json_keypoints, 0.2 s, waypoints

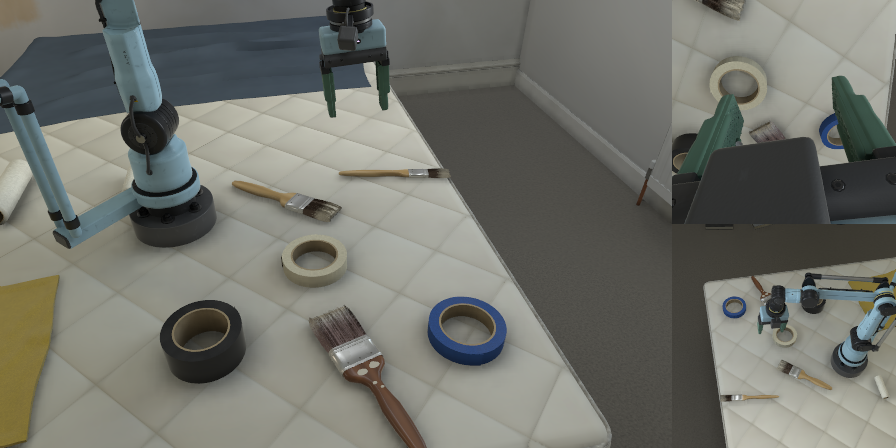R 306 185 252, 8 2 -100, 74 67 7, 74. Camera 751 -483 614, -48 64 -60, 81 58 -3
{"arm": {"points": [297.0, 182.9, 371.6, 271.5, 153.4, 248.7, 341.1, 216.8, 255.3]}}

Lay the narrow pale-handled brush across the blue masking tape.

{"arm": {"points": [296.9, 201.3, 354.7, 269.8, 185.7, 232.5, 335.0, 228.3, 237.5]}}
